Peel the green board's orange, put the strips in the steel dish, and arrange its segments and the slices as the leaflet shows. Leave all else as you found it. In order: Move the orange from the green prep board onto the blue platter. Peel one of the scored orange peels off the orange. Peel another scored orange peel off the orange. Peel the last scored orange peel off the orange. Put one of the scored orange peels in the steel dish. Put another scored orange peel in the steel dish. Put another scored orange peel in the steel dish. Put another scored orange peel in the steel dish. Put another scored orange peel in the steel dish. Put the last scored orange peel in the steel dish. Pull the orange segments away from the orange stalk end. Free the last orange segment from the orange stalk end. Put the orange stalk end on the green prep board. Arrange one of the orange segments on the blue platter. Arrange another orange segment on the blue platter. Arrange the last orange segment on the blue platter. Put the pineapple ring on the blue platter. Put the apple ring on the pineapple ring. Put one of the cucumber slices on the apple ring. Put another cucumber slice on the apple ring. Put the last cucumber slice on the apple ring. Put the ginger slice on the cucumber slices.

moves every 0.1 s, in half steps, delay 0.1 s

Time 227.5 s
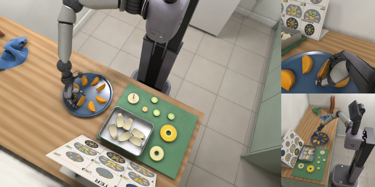C564 R443747350557580483452516414041t513503604i513577605m505537562r491533556e440663435

Rt500505500i500495500
Rt500505500i500495500
Rt500503500i500497500
Rt500507500i500493500m500500498r500500498
Rm500500497
Rt501508500i501492500r500500497e503490491
Ri501491500m500500497e503486484
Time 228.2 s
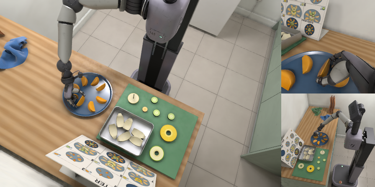C564 R443747350557580483452516414037t513506604i512574605m505537560r491533554e440663435

Rt500508500r500500498e506476475
Rm500500497r500500498e508474472
R502498499500500500500e509474470
Ri500492500m500500497r500500498e509478470
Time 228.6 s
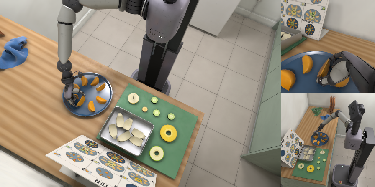C564 R443747350558580483452516414037t513506604i513573605m505537557r491534551e441660432

Re511476469
Re513474468
Rt501508500m500501499r500501499e514474466
Re518474458
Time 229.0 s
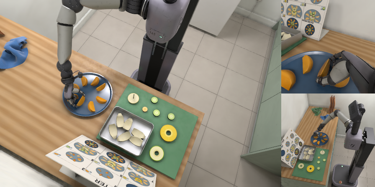C564 R443747350558580483452516413037t512506604i512573605m505537555r491534550e442656428

R503496501e521472455
R502482499r500501499e519466468
R502464499501500504500e517456482
R502458493510496524500
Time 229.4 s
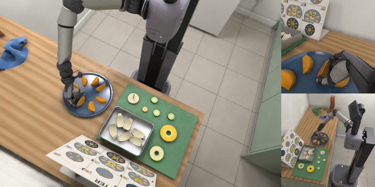C564 R443746350558580483452516413037t513506604i512573605m505538554r491535549e445651422

R505462490519492551500
R507474483529488575500
R509482482533486586500
R508490480537488591500
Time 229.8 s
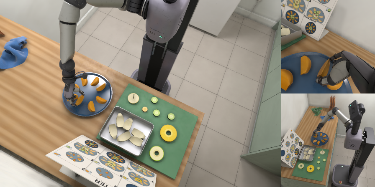C564 R442741349536593493452512413037t513506604i512573605m505538554r491535548e449642418

R508494480535488592500
R508496480535490594500e613474391
R508500480535490592500e627494386
R509506482534492590500e632518389
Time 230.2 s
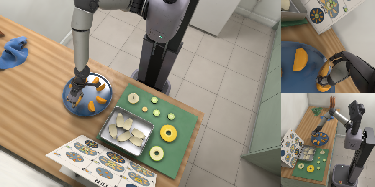C564 R442741346489599512454505412037t513506604i512573605m505538554r491535548e462634405

R510514484529492581500
R509514489522496560500
R508510493
Rt499508500
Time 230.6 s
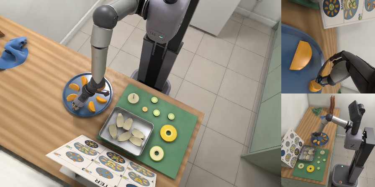C564 R441742344451584525456500410037t513506604i512573605m505538554r491535548e480638389

R503500501502500506500
hold
hold
R503512501
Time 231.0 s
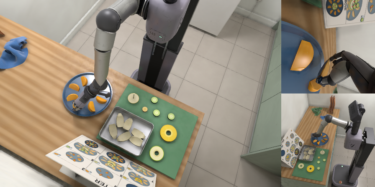C564 R441743344447581526456500410037t512506604i512573605m505538554r491535548e484640387

R503524501
R504530499
R508528497
R509524497
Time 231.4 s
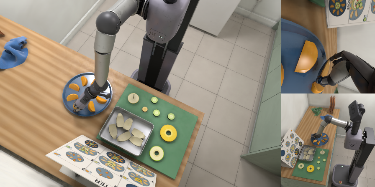C564 R441746344447581526456500410037t512506604i512573605m505538554r491535548e483642386

R511520496
R509512497
hold
hold
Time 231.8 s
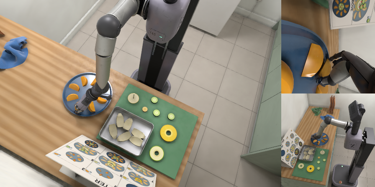C564 R443749343447581526456500410037t512506604i512573605m505538554r491535548e484645385

hold
hold
R503500501t501504500i501496500
Rt501500500i500499500
Rt500498500i500502500
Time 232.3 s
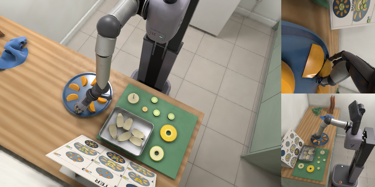C564 R443749343447581526456500410038t512505604i512573605m505538554r491535548e484646385

Rt500497500i500503500
Rt500496500i500504500
Rt500495500i500506500m500499502r500499502
Ri500504500m500499504r500499504
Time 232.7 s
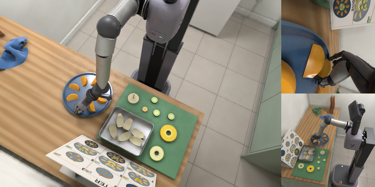C564 R443749343447581526456500410042t512502604i512576605m505538554r491535548e484646385

Rt501498500m500499506r500499505
Ri501503500m500500505r500499504
Ri501503500m500500504r500500503
R502490499i501504500
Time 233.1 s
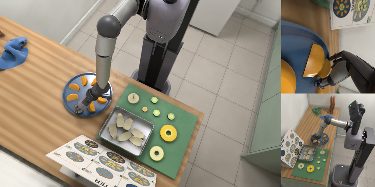C564 R443749343447581526456500410046t512499604i512578605m505536560r491534553e484645385

R502476499
R502456499i501504499m500500501
R503434501i500501499
R513422513499504503500i500499500
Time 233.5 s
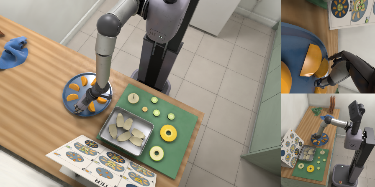C564 R443747343447581526456500410048t513499604i513582605m505536562r491534555e484643386

R534422533501512508500
R561438562501522516500
R587462589502534525500e563464498
R604482609502542531500e547490491
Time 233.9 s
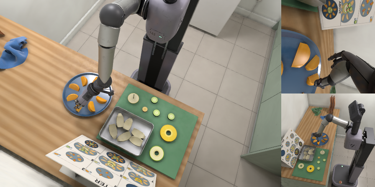C564 R447736347446580528452498412047t513499604i513581605m505536562r491534555e489633388

R614494620502546533500e529512486
R604510611502542531500e510534480
R582528589502534525500e502554474
R555534558501522516500e500556475
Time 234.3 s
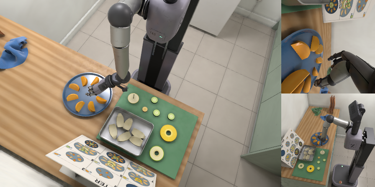C564 R462734364442571540435489425047t513499604i513581605m505536562r491534555e495633387

R530528532
R515514514501506504500
hold
hold
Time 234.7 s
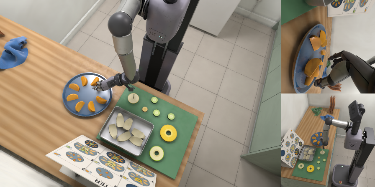C564 R469738371441566546429485431047t513499604i513581605m505536562r491534555e495640384

hold
hold
R501512502500502500500t500498500i500501500
R501524502e489528493
R501532502e480538492
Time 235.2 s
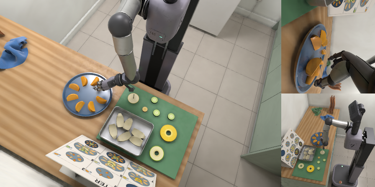C564 R469738371441566547428485432048t513498604i513581605m505536562r491534555e495640383

R503534501500502500500e477540493
R502530499e481538494
R501528502e494530494
R501520502e496524495
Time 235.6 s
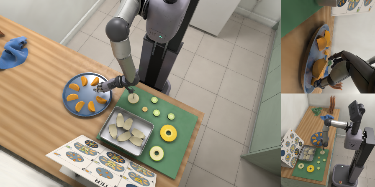C564 R469743371442566547428485433050t513497604i513582605m505536562r491534555e492646382

hold
hold
hold
hold
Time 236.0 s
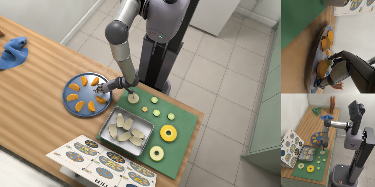C564 R469746372442566547428485433050t513497604i513582605m505536562r491534555e492648382

Rt500505500i500496500
Rt500506500i500495500
Ri500495500
R502498499t500505500i500495500
Rt500505500i500495500
Rt500505500i500495500
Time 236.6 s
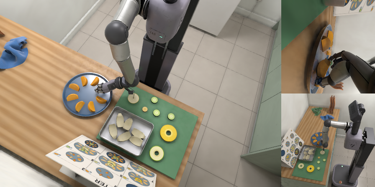C564 R469746371442566547428485433040t513504604i513575605m505536562r491534555e491648382

Rt500501500i500498500
Rt500506500i500494500m500500498r500500499
R501496502t500507500i500493500m500500497r500500498
R501482502t500508500i500492500
R501468502497500499500t500508500i500492500m500500497r500500498
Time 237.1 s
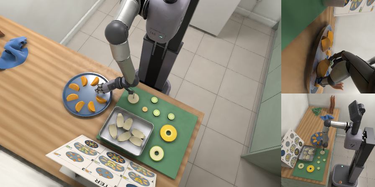C564 R469746371442566547428485433037t513505604i513573605m505537561r491534554e491648382

R500462500485504486500m500500497r500500498
R500464500470510472500r500500498
R500474500452514457500m500500497r500500498
R501482502443516447500
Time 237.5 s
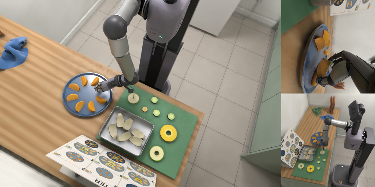C564 R469741371446572544426485435037t512505604i512573605m505537557r491534552e489642384

R501488502437518443500m500500498r500501498
R501492504433518444500
R501494504432520447500
R502496506430522447500e398498587
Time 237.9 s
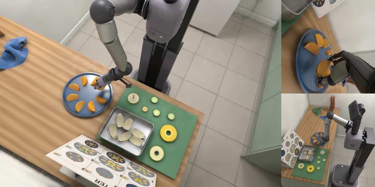C564 R469740370473594521417488446037t512506604i512573605m505537555r491535549e476633394

R504498505429522450500
R502502506427524452500
R503510503434522459500
R503516503444518466500
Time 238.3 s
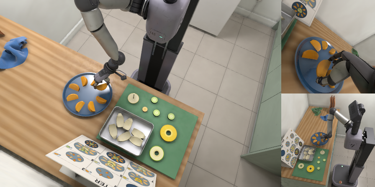C564 R470740370500599486409494459037t512506604i512573605m505537555r491535549e461634407

R503514501463512478500
R503508501479506488500
hold
hold
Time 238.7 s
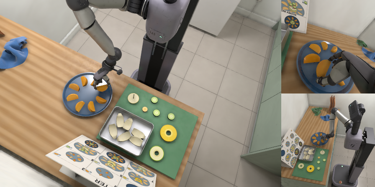C564 R471742370512592463405500468037t512506604i512573605m505537555r491535549e452641414

hold
hold
R502510499
R502520499
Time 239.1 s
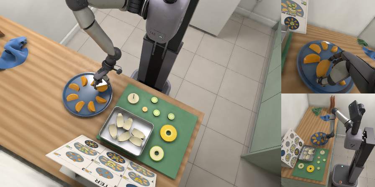C564 R471742370513591461405500468037t512506604i512573605m505537555r491535549e451642415

R503528501
R501528502
R499524504
R500518506
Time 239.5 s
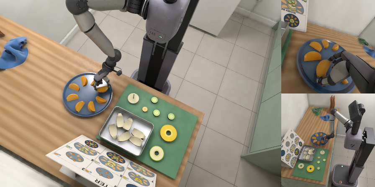C564 R471746370513591461405500468037t512506604i512573605m505537555r491535549e451645413

R501514508
R501514508
hold
hold
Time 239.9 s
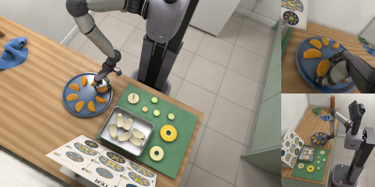C564 R470749371513591461405500468037t512506604i512573605m505537555r491535549e450648413

hold
hold
Rt500506500i501494500m500501499r500500499
Rt500502500i500498500m500501500
Rt500499500i500501500m500499500r500500501
